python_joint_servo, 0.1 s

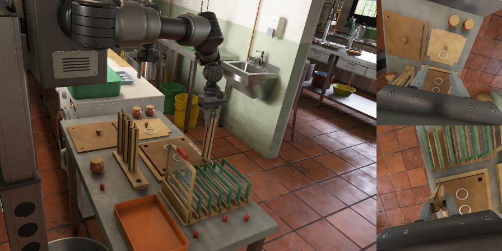R joints 89 -5 -131 54 -68 16 67, 603 -133 216, -2 -23 -97, -100 8 0, 28. L joints 106 32 -125 111 -60 4 71, 488 254 307, 0 0 -100, 100 -8 0, 52. Torso joints 928. Base. Camera -183 -975 762, 56 70 -45, 81 -57 12
right.servo_j([1.546, -0.091, -2.280, 0.948, -1.181, 0.286, 1.170])
right.gripper.move(0.028)
left.servo_j([1.841, 0.559, -2.188, 1.929, -1.050, 0.061, 1.232])
left.gripper.move(0.052)
torso.move(0.928)
base.move(0.000, 0.000, 0.000)

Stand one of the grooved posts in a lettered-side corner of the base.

right.servo_j([1.523, -0.099, -2.289, 0.921, -1.170, 0.281, 1.162])
right.gripper.move(0.000)
left.servo_j([1.842, 0.559, -2.188, 1.931, -1.050, 0.061, 1.232])
